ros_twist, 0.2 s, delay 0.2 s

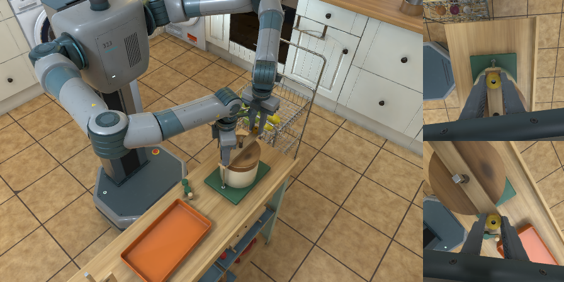R 628 -11 210, 0 0 -100, 73 -69 0, 29. L 632 177 210, 0 0 -100, 100 6 0, 27. Base. Camera 1048 -582 1090, -43 51 -75, 77 64 0

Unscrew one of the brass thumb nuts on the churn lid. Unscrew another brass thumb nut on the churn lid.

right_twist: {linear: {x: 0.000, y: -0.002, z: 0.001}, angular: {x: 0.00, y: 0.00, z: 0.00}}
right_gripper: {position: 0.041}
left_twist: {linear: {x: -0.002, y: 0.000, z: 0.002}, angular: {x: 0.00, y: 0.00, z: 0.00}}
left_gripper: {position: 0.039}
cmd_vel: {linear: {x: 0.000, y: 0.000}, angular: {z: 0.00}}
